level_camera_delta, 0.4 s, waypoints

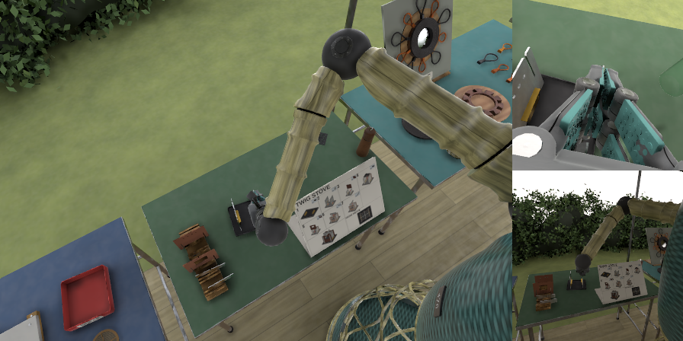R -64 937 467, -22 65 73, 95 -1 30, 1. Base. Camera 1042, -6 85 53, 100 7 0

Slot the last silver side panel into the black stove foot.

R501509500500500500499 B500500500
